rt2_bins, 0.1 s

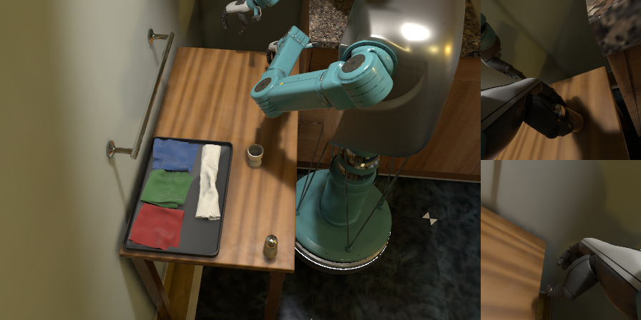R 567 -258 122, 14 -2 -99, 98 -12 14, 45, tips 15 16 124, 21 77 125, 4 77 125. L 368 -189 56, 0 0 -100, -76 65 0, 30, tips 15 -23 124, 21 -67 125, 4 -69 125. Base. Camera 83 983 1107, 20 -56 -81, -94 -34 0

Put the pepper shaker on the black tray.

0 128 128 128 128 128 128 135 128 128 128 128 128 128 128 128 128 128 128 130 128 128 128 215 128 128 128 128 128 128 128 128 128 128 128 128
